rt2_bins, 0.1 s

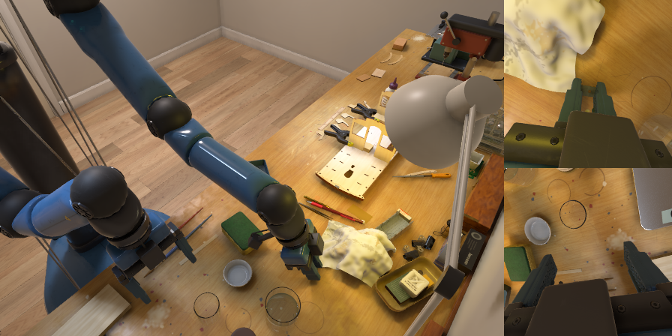R 615 -16 134, 25 9 -96, -9 -99 -12, 94. L 793 227 20, 37 17 -91, 42 -91 0, 19. Camera 932 -117 709, -47 51 -72, 75 66 -2

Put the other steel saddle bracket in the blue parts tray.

0 128 128 128 128 128 128 0 127 129 136 128 128 128 213
